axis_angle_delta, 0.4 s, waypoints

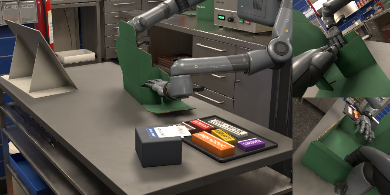R 573 -124 868, 0 0 -100, 0 100 0, 16, tips 17 34 122, 25 67 125, 6 67 124, -14 67 120. L 562 130 845, -2 -50 -87, -20 85 -49, 27, tips 55 -104 74, 33 -143 97, 6 -153 102, -22 -145 97. Base. Camera 1139 1726 1404, -29 -91 -30, -95 31 -1

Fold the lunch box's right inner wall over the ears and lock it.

right position: 0.2 -0.3 -0.1; rotation: -0.77 0.25 -0.59 0.2; gripper: 0.0; thumb: 0.2 1.3 -0.4; index: -0.1 -1.4 -0.4; middle: 0.0 -0.6 -0.2; ring: 0.0 -0.2 0.0
left position: -0.5 0.0 -0.4; rotation: 0.93 0.25 -0.28 0.9; gripper: 3.0; thumb: 0.7 0.3 0.0; index: 0.0 0.0 0.0; middle: 0.0 0.0 0.0; ring: 0.0 0.3 0.2
base: 0.0 0.0 -0.1
